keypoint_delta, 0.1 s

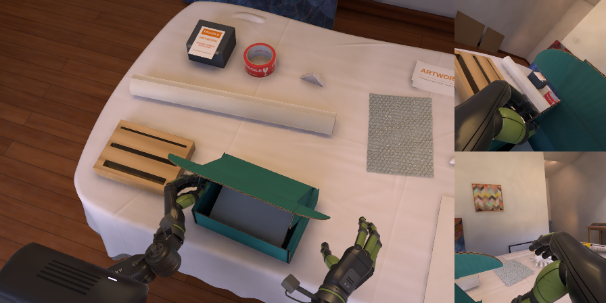R 175 1140 491, 3 50 87, 79 -54 28, 85, tips 15 -3 125, 21 97 125, 4 97 125, -13 97 122, -27 95 107. L -141 1201 671, 74 19 64, 65 0 -76, 1, tips 16 -38 124, 21 -53 126, 4 -53 124, -13 -56 121, -27 -50 109. Base. Camera 1353, -6 85 53, 100 7 0

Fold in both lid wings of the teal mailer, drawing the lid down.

R501453516513534467485508504t500499500i500500500m500500500r500500500l499503499 L501502500499502501505502494t502493498i499511496m499504499r500500500l500500500 B500500500
